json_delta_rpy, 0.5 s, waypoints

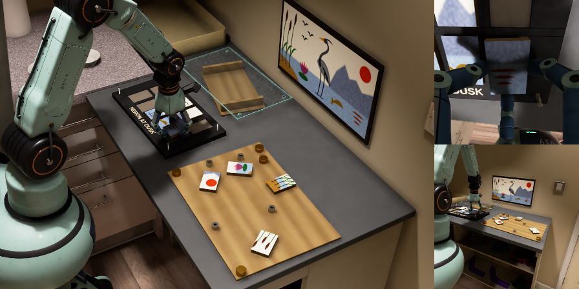R 371 174 50, 4 8 -100, -32 -94 -9, 46, tips 0 -31 147, 30 17 147, -23 15 146. Base. Camera -23 -1192 1171, 28 71 -64, 93 -37 0

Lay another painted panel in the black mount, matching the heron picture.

{"arm": {"position": {"x": -0.4, "y": 0.2, "z": -7.4}, "rotation": {"roll": 0.3, "pitch": -0.6, "yaw": -0.9}, "grip": 0.22, "thumb": {"thumb_x": 0.0, "thumb_y": 8.6, "thumb_z": -2.3}, "index": {"index_x": -8.7, "index_y": -9.3, "index_z": -3.1}, "middle": {"middle_x": 3.7, "middle_y": -2.2, "middle_z": -1.1}}}
